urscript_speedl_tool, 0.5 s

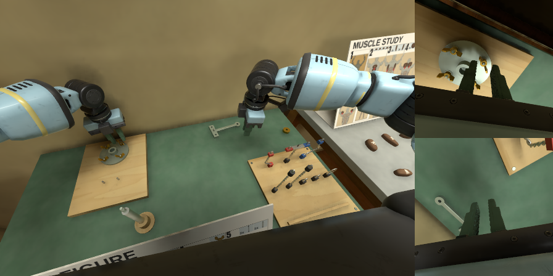R 144 428 371, 0 100 0, -4 0 -100, 17. L -348 476 367, 0 100 -1, 90 1 43, 25. Base. Head -10 52. Camera 529, 0 79 62, 100 0 0

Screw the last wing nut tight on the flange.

speedl(in_tool([0.000, 0.000, 0.000, 0.00, 0.00, 0.00]), a=5) # right
rq_move(216) # right
speedl(in_tool([0.002, -0.001, 0.024, 0.00, 0.00, -0.67]), a=5) # left
rq_move(255) # left
set_base([0.000, 0.000, 0.000])
set_head([0.00, 0.00])
